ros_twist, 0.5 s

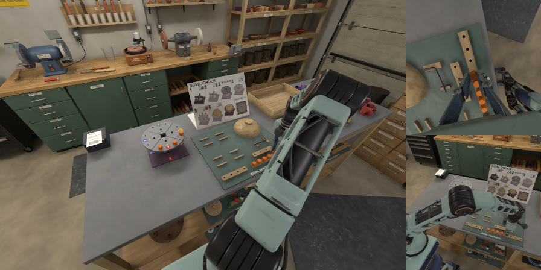R 352 -503 65, 0 0 -100, -100 -2 0, 21. Base. Camera -5 99 716, 66 -31 -68, -43 -90 0

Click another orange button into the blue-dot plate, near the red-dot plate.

twist: {linear: {x: 0.098, y: 0.215, z: 0.083}, angular: {x: 0.00, y: 0.01, z: 0.17}}
gripper: {position: 0.010}
cmd_vel: {linear: {x: 0.000, y: 0.000}, angular: {z: 0.000}}
